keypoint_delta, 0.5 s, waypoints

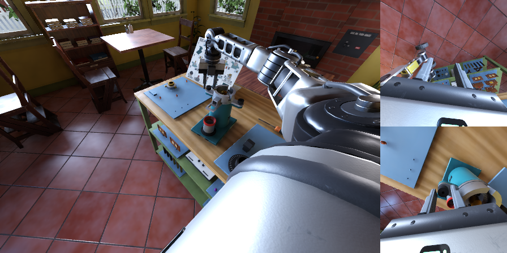R 94 362 610, 0 100 0, 99 0 -10, 34. L -392 339 -2, 0 100 -1, -21 1 98, 52. Base. Head -42 47. Camera 1342, 0 73 68, 100 0 0

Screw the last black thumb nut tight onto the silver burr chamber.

R500500500522500485477500516 B500500500
